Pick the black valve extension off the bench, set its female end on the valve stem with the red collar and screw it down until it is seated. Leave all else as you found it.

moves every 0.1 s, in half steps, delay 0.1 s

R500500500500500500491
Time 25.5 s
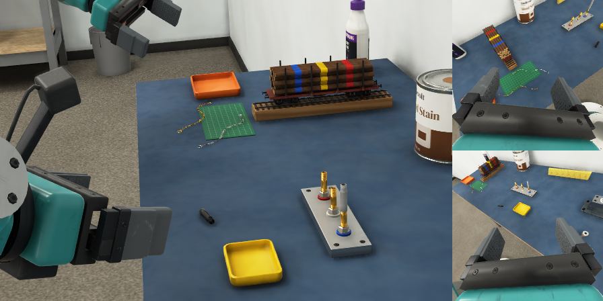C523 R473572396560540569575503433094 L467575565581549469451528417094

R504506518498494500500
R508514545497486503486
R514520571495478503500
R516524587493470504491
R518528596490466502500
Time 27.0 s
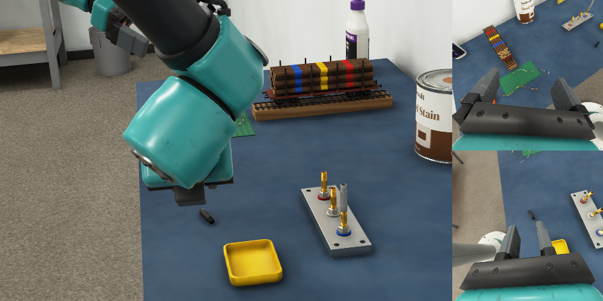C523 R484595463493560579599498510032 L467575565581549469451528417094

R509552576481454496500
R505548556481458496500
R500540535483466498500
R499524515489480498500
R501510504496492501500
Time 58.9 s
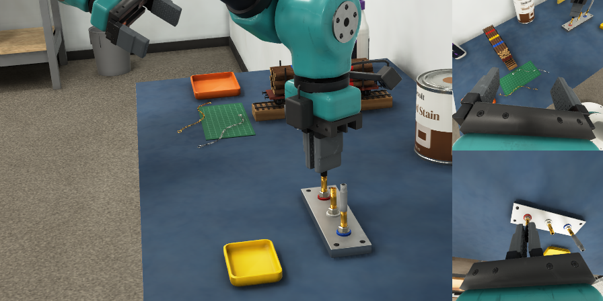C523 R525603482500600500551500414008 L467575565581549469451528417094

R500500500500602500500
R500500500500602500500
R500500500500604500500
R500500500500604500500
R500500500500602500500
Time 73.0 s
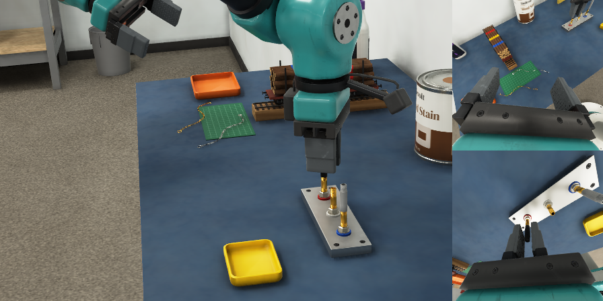C523 R525604482500600500486500401016 L467575565581549469451528417094

R500500500498396500500
R500500500500408500500
R500500500500448500500
hold
hold
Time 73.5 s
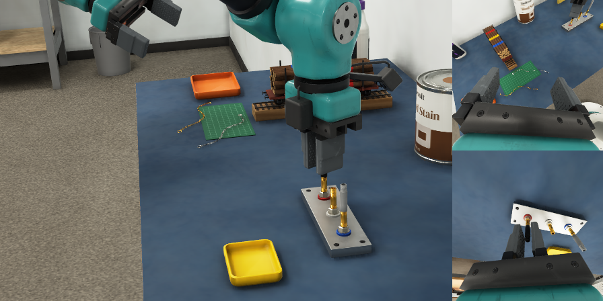C523 R525604481500600500555500417016 L467575565581549469451528417094

R500500500500500500484
hold
hold
hold
hold
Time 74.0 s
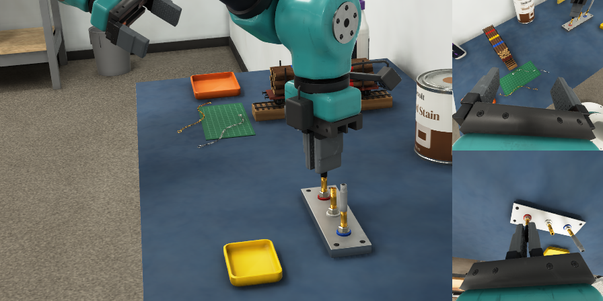C523 R525604481500600500555500417008 L467575565581549469451528417094

hold
R500500500500546500500
R500500500500590500500
R500500500500602500500
R500500500500602500500
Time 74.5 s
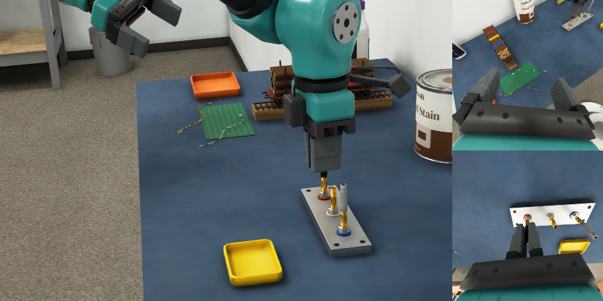C523 R525604482500600500505500400008 L467575565581549469451528417094

R500500500500602500500
R500500500500604500500
R500500500500604500500
R500500500500604500500
R500500500500604500500
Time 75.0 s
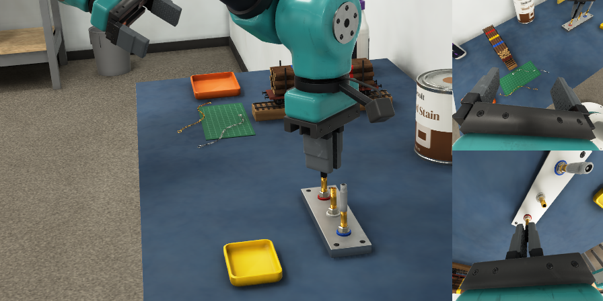C523 R525604482500600500419500441008 L467575565581549469451528417094

R500500500500604500500
R500500500500604500500
R500500498500604500500
R500500498502602500500
R500500498502602500500
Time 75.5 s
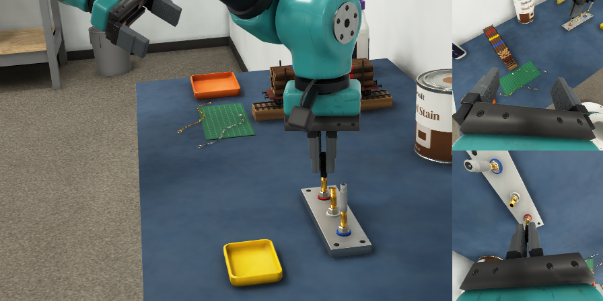C523 R525604482500600500407500536008 L467575565581549469451528417094

R500500500500604500500
R500500500500604502500
R500500500500604500500
R500500498500604500500
R500500498500604500500
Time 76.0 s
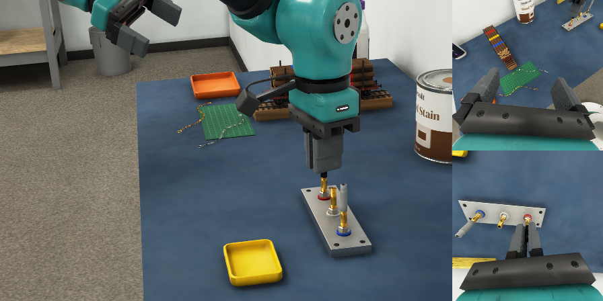C523 R525604482500600500479500598008 L467575565581549469451528417094

R498500500500604500500
R498500500500604500500
R498500500502602500500
R500500500502602500500
R500500500500604502500
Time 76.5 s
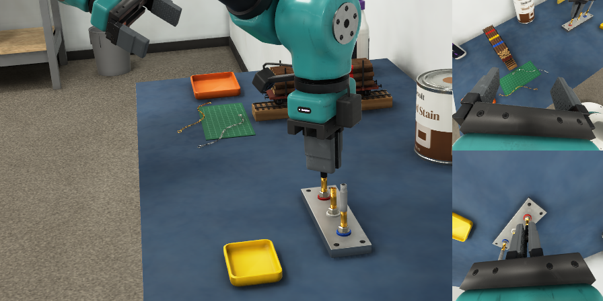C523 R525604481500600500571500571008 L467575565581549469451528417094

R500500500500604502500
R500500500500602500500
R500500500500604498500
R500500500500604498500
R500500500502604500500
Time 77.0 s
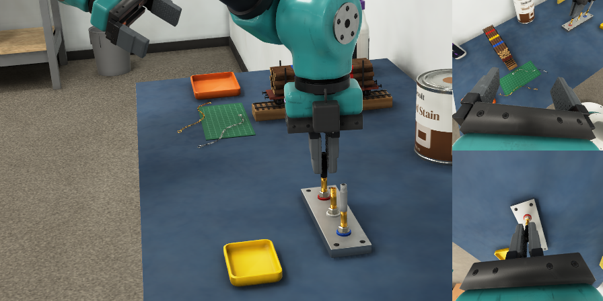C523 R525604481500600500598500480008 L467575565581549469451528417094

R500500500502578500500
R500500500500534500500
hold
hold
R500500500500500500511
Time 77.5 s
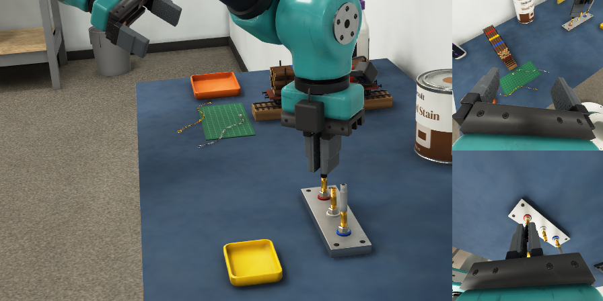C523 R525604481500600500585500447008 L467575565581549469451528417094

hold
hold
hold
R500494500500500500514
R500474500
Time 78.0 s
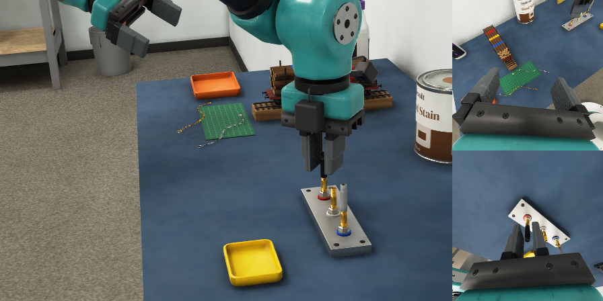C523 R525604481500600500585500447027 L467575565581549469451528417094

R498450500500500500520
R493430497
R488422492
R475422487
R463430484
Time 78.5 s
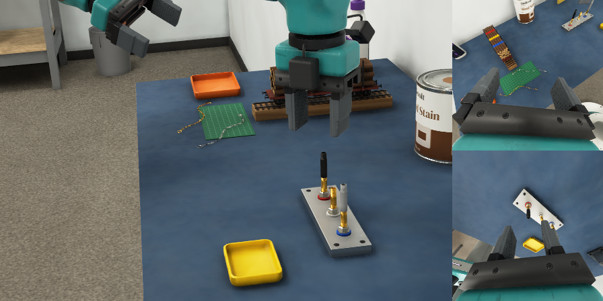C523 R522585480500600500585500447047 L467575565581549469451528417094

R475462489
R493490495
hold
hold
hold
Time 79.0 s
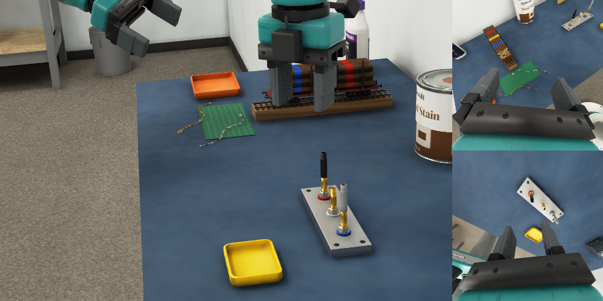C523 R519580478500600500585500447047 L467575565581549469451528417094

hold
hold
hold
hold
hold
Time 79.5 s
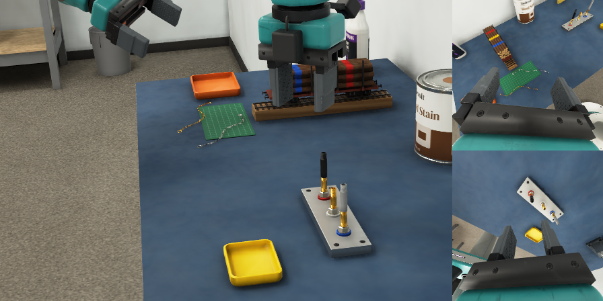C523 R519580478500600500585500447047 L467575565581549469451528417094

done
